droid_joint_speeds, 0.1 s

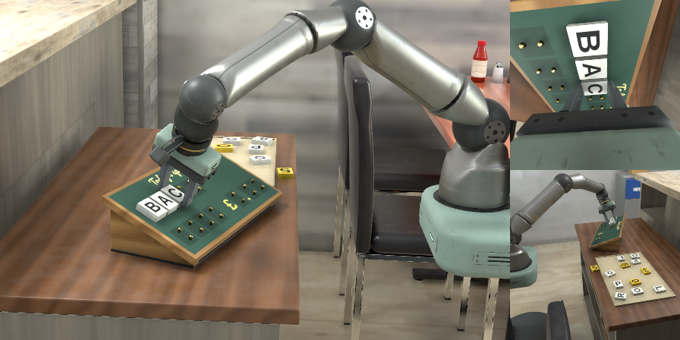R joints -18 51 30 66 -53 79 -10, 640 267 91, 25 -42 -87, 85 -33 41, 44. Torso joints 371. Camera 459 1719 590, 2 -95 -30, -100 -4 3

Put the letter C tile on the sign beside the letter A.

[-0.01, 0.00, -0.01, 0.00, -0.01, 0.00, 0.01, 0.50, 0.000]
